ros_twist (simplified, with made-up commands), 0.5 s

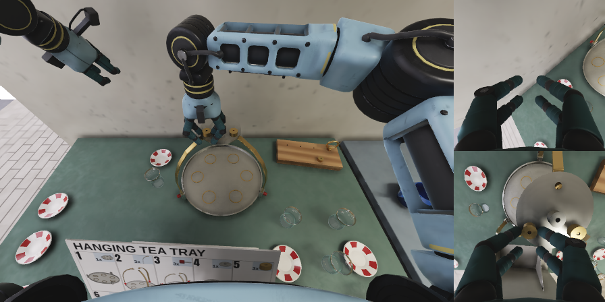R 441 57 300, 1 0 -100, 6 -100 0, 23, tips 19 -19 131, 19 20 131, -19 19 131, -19 -19 131. L 579 327 409, 64 0 -77, -54 -71 -45, 21, tips 19 18 131, 19 -18 131, -19 -18 131, -19 18 131. Base. Head 0 52. Camera 129 2 633, 61 0 -79, 0 -100 0

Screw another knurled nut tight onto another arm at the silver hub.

right_twist: {linear: {x: 0.000, y: 0.004, z: 0.000}, angular: {x: 0.00, y: 0.00, z: -0.21}}
right_gripper: {position: 0.002}
right_thumb: {thumb_x: 0.000, thumb_y: 0.043, thumb_z: -0.021}
right_index: {index_x: 0.000, index_y: -0.064, index_z: -0.036}
right_middle: {middle_x: 0.000, middle_y: -0.061, middle_z: -0.034}
right_ring: {ring_x: 0.000, ring_y: 0.060, ring_z: -0.032}
left_twist: {linear: {x: 0.000, y: 0.000, z: 0.000}, angular: {x: 0.00, y: 0.00, z: 0.00}}
left_gripper: {position: 0.021}
left_thumb: {thumb_x: 0.000, thumb_y: 0.000, thumb_z: 0.000}
left_index: {index_x: 0.000, index_y: 0.000, index_z: 0.000}
left_middle: {middle_x: 0.000, middle_y: 0.000, middle_z: 0.000}
left_ring: {ring_x: 0.000, ring_y: 0.000, ring_z: 0.000}
cmd_vel: {linear: {x: 0.000, y: 0.000}, angular: {z: 0.000}}
head: {pan: 0.00, tilt: 0.00}
